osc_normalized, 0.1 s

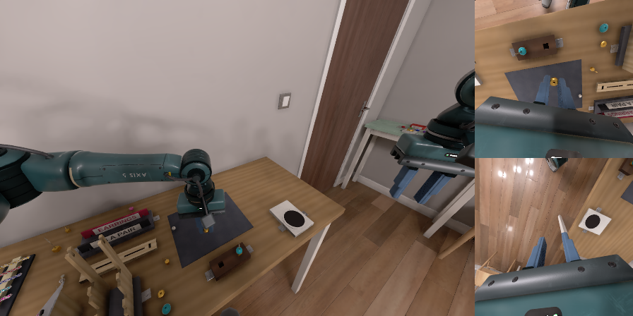R 350 -373 300, 1 0 -100, 42 91 0, 31. L 403 73 138, 0 0 -100, -10 99 0, 16. Base. Camera 119 -4 536, 86 -3 -52, -4 -100 0

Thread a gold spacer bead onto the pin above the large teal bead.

[0.000, 0.000, 0.000, 0.000, 0.000, 0.000, 0.42, -0.013, -0.124, -0.006, 0.000, 0.000, 0.000, 0.77, 0.000, 0.000, 0.000]
